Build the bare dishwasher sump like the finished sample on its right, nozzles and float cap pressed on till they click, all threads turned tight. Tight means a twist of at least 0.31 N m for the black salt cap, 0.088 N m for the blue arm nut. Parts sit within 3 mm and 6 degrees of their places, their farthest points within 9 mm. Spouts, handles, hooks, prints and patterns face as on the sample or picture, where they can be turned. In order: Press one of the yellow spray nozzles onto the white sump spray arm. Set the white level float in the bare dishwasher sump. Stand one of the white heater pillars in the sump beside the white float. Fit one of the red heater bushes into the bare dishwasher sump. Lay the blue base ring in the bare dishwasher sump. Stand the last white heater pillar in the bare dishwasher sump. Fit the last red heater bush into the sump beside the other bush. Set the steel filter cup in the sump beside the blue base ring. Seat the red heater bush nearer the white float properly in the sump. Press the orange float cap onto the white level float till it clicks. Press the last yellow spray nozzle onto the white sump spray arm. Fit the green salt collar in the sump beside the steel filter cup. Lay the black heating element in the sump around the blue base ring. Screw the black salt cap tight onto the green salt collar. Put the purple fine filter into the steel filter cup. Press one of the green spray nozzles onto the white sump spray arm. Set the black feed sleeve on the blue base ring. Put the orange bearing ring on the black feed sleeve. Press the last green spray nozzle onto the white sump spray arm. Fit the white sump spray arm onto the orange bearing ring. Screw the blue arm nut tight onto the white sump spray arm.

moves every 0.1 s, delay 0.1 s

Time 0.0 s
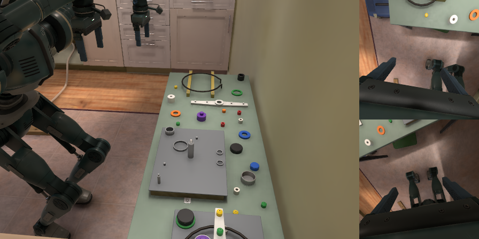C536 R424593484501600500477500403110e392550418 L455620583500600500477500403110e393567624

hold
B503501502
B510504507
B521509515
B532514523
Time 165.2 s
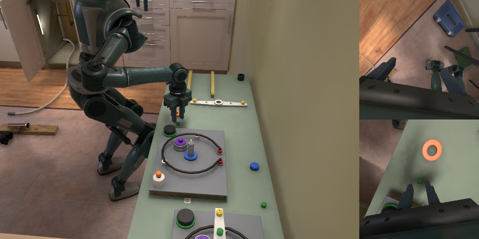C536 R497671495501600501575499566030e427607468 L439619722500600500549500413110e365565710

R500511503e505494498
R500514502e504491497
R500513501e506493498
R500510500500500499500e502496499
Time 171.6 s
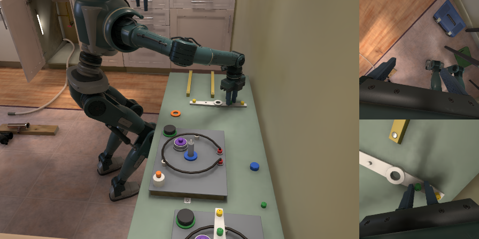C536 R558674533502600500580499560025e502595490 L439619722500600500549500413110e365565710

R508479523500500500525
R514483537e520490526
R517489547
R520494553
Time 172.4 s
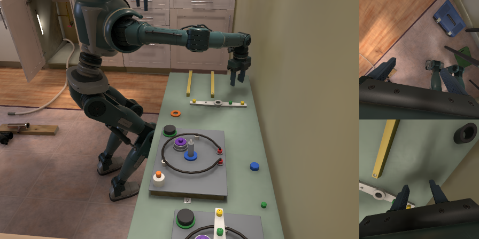C536 R570664563501600500580499560050e517591514 L439619722500600500549500413110e365565710

R518505553501500500500
R518506551
R517506548
R513504537
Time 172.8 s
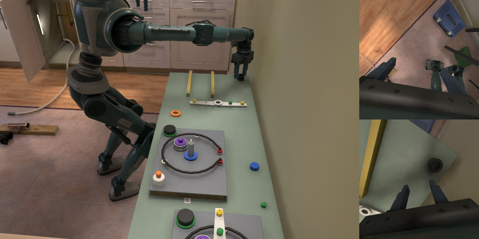C536 R578666585501600501580499560050e522595538 L439619722500600500549500413110e365565710

R509502524
R505500510
hold
hold
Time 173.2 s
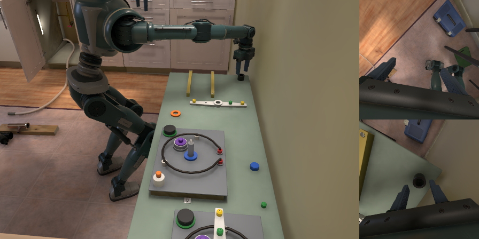C536 R582668597501600501580499560050e522599553 L439619722500600500549500413110e365565710

hold
hold
hold
R501500500
hold
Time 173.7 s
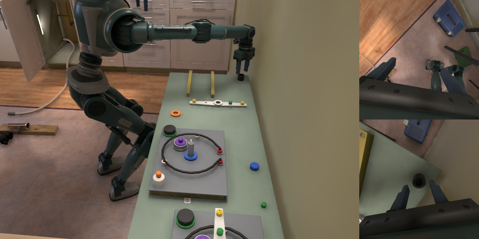C536 R582667596501600501580499560050e522599553 L439619722500600500549500413110e365565710

R501501500
hold
hold
R498505501
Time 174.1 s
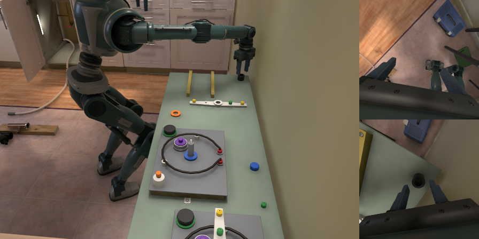C536 R582668596501600501580499560050e522599554 L439619722500600500549500413110e365565710

R497511501
R498515500
R500515500
R500511500
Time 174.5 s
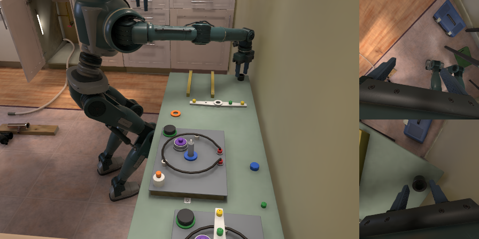C536 R582672597501600501580499560050e522601554 L439619722500600500549500413110e365565710

R500506500
R500502500
hold
R500500500500500500479
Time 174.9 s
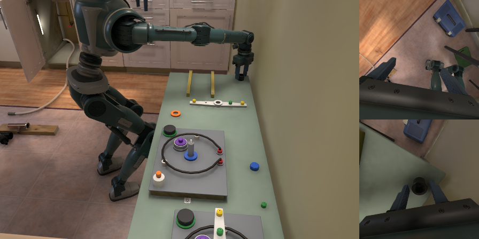C536 R582675597501600501580499560050e521603555 L439619722500600500549500413110e365565710

hold
hold
hold
hold
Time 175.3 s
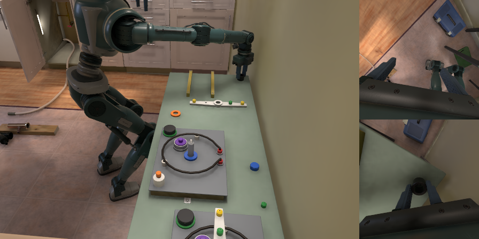C536 R582675597501600501580499560035e521603555 L439619722500600500549500413110e365565710

hold
R500500500500500500494
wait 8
R496493498500499500500
R492485494500498500500
R484474484500497500500
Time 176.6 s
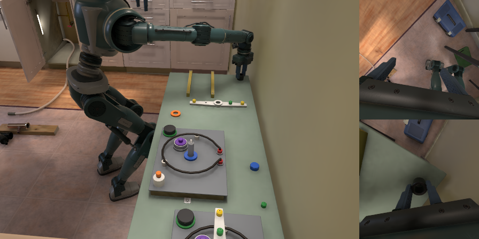C536 R581673596501600501579499561034e522602554 L439619722500600500549500413110e365565710

R475469476500496500500
R467468470500496500500e497470442
R463472467500497501500e491475443
R460476465500497501500e487481445
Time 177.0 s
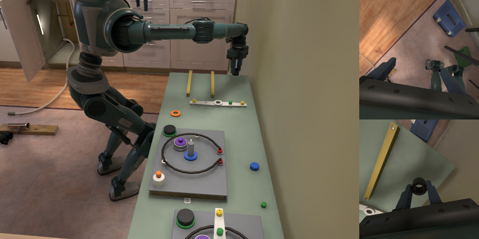C536 R570661586502600501576498565034e522591533 L439619722500600500549500413110e365565710

R459479463499497501500
R459481463499496501500
R459483462499496501500
R458485462500497501500
